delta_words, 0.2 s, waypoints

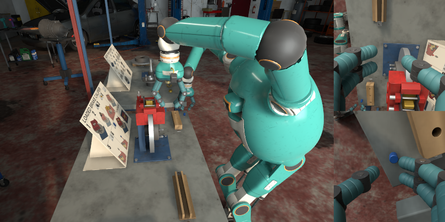R 118 631 1153, 0 100 -1, -97 0 25, 23, tips 0 -21 146, 12 19 146, -12 20 147. L 7 323 630, -1 100 0, -100 -1 -10, 30, tips 0 24 145, 12 -23 147, -12 -23 147. Base. Camera 686, 0 49 87, 100 1 0

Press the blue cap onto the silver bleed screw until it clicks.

R left 2 down 4 near 1 ccw 14 open 1t500500500i500500500m500500500 L open 1t500500500i500500500m500500500
